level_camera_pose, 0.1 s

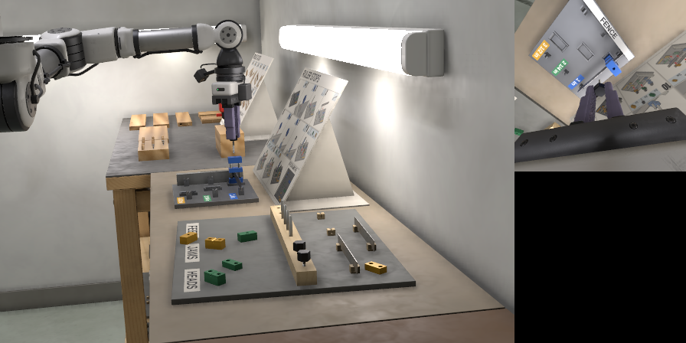R -68 264 1672, 0 100 0, 36 1 93, 16. Base. Camera 404, -1 21 98, 100 5 0
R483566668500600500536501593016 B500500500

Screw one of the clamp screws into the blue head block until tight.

R483567675500600500527500596000
